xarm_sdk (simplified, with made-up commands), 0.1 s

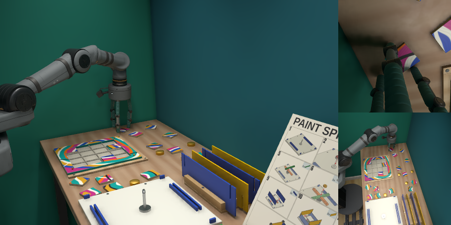R 633 337 19, -4 9 -100, 46 -88 -10, 64. Base. Camera 138 -1195 522, 42 87 -27, 89 -45 -5
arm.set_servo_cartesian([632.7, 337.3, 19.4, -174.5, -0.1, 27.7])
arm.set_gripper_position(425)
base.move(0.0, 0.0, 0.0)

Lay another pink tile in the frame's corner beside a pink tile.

arm.set_servo_cartesian([632.9, 337.2, 19.5, -174.5, -0.1, 27.7])
arm.set_gripper_position(366)
base.move(0.0, -0.1, 0.0)
